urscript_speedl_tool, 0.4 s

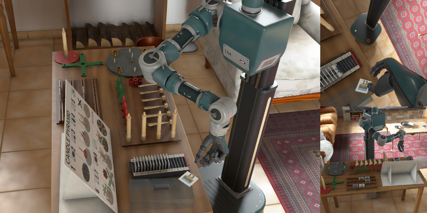R 195 1047 999, -54 75 -38, 64 66 40, 24, tips 15 28 124, 24 67 125, 6 67 126, -10 40 66, -22 39 60. Base. Camera 1155, 3 63 78, 100 -5 0

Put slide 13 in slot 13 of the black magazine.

speedl(in_tool([0.011, 0.038, 0.013, 1.05, -0.42, -0.26]), a=5)
rq_move(190)
set_thumb([0.000, 0.000, 0.000])
set_index([0.000, 0.000, 0.000])
set_middle([0.000, 0.000, 0.000])
set_ring([0.000, 0.000, 0.000])
set_little([0.000, 0.000, 0.000])
set_base([0.000, 0.000, 0.000])
